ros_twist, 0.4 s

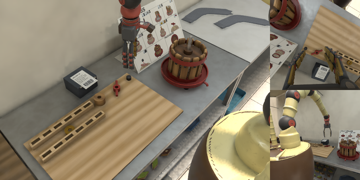R 640 10 218, -1 -1 -100, -59 81 -1, 76. Base. Camera -13 509 884, 54 -43 -72, -61 -79 1

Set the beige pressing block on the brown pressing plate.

twist: {linear: {x: 0.054, y: 0.262, z: -0.117}, angular: {x: 0.01, y: 0.01, z: 0.59}}
gripper: {position: 0.076}
cmd_vel: {linear: {x: 0.000, y: 0.000}, angular: {z: 0.000}}
